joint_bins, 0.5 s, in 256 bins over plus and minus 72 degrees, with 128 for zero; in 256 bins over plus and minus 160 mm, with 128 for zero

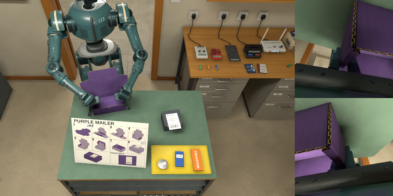R joints 68 13 -82 53 93 -103 41, 458 -97 910, -53 2 -85, 0 -100 -2, 9. L joints 67 11 -79 47 91 -110 37, 459 110 921, -60 0 -80, -1 -100 1, 17. Torso joints 487. Base. Camera 1459 14 2269, -57 16 -81, 24 97 2

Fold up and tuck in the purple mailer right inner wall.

128 127 128 126 128 128 127 11 126 125 127 120 126 130 122 40 128 128 128 128
